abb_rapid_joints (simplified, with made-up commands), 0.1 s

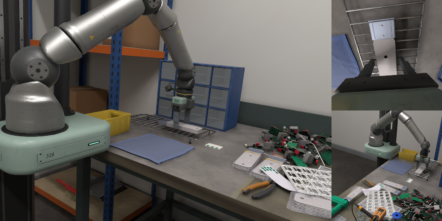R joints -65 47 18 89 -19 46 -89, 167 565 42, 0 0 -100, 0 100 0, 72. Torso joints 458. Camera 721 -389 322, -55 81 -20, 82 57 9
MoveAbsJ [-64.9,47.5,18.3,89.4,-19.0,46.4,-88.9], v10, fine, tool0;
g_MoveTo 71.7;
Set_torso [458.4];

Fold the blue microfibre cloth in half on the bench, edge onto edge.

MoveAbsJ [-65.2,44.6,17.8,90.7,-17.3,47.5,-84.6], v150, fine, tool0;
g_MoveTo 45.7;
